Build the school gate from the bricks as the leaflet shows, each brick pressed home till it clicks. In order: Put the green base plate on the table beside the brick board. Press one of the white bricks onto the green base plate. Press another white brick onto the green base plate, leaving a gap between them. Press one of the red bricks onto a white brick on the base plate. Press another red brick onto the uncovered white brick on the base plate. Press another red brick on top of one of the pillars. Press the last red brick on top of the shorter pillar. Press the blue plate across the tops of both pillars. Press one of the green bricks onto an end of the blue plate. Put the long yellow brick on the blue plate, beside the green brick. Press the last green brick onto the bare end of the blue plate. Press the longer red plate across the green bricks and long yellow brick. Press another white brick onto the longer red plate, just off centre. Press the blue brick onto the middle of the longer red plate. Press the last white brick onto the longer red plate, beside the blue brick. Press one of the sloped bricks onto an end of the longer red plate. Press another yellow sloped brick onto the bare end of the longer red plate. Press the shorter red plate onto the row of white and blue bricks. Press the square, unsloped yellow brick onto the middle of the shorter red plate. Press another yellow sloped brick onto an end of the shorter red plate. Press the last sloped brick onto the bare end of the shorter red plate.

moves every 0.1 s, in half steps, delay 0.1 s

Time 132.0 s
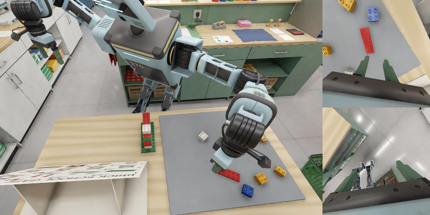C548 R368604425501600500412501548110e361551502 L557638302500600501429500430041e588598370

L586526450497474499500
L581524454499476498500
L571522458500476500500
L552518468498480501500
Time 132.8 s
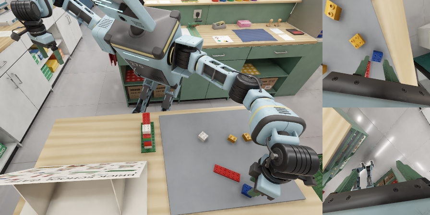C548 R368604425501600500412501548110e361550502 L580645290500600500450500414041e582599366

hold
L496508500
L493518499
L495528498
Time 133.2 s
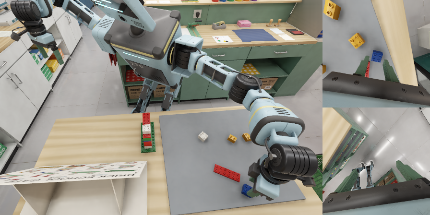C548 R368604425501600500412501548110e361550502 L579647289500600500450500414041e582600366

L497532499
L500530500
L500524500
L500516500
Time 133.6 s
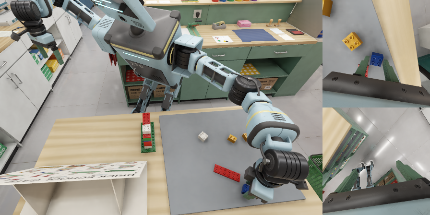C548 R368604425501600500412501548110e361550502 L579653289500600500450500414041e583602366

L500508500
L500504500
hold
hold
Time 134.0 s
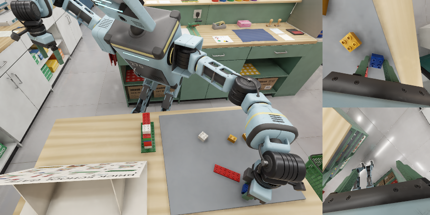C548 R368604425501600500412501548110e361550502 L579655289500600500450500414041e583603366

L500498500500500500460
hold
L500500500
hold
